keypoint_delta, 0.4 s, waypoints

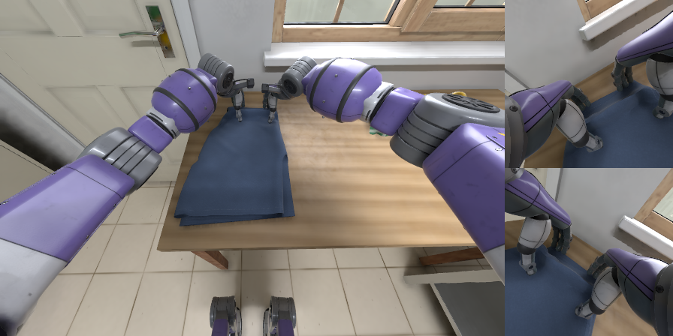R 59 390 537, -15 99 5, -14 -7 99, 66, tips 15 7 125, 21 87 125, 4 88 125, -12 88 122. L -44 390 543, 14 99 3, -3 4 -100, 68, tips 16 -5 124, 21 -88 125, 4 -88 125, -12 -88 122. Base. Head 0 54. Camera 1214, 0 81 58, 100 0 0

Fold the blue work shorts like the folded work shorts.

R500506500501500496499500504t500499500i500501500m500499500r500499500 L500506500500500496500500504t500500500i500499500m500500500r500500500 B500500500
